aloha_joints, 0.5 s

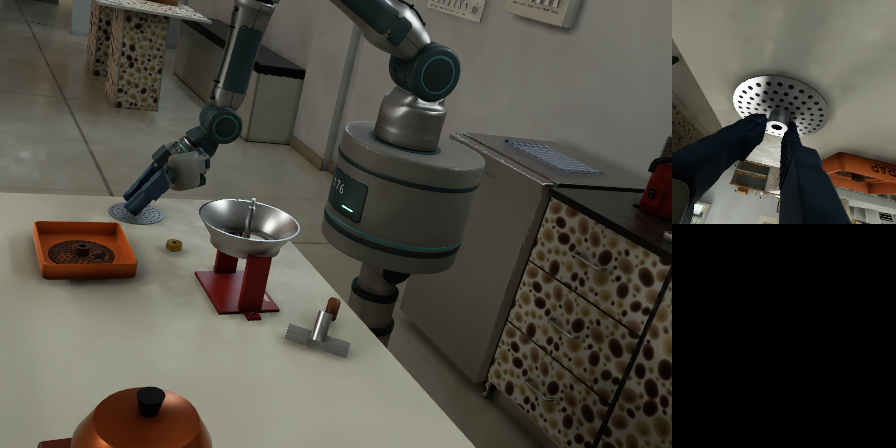R joints 6 56 117 0 -31 0, 625 -66 22, 61 -7 -79, 11 99 0, 22. Torso joints 266. Camera 1035 1236 580, -54 -77 -35, -84 49 22
[0.111, 0.975, 2.047, -0.002, -0.547, 0.001, 0.25, 0.266]

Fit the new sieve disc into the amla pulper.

[0.013, 0.766, 2.174, 0.009, -0.465, -0.010, 0.00, 0.266]
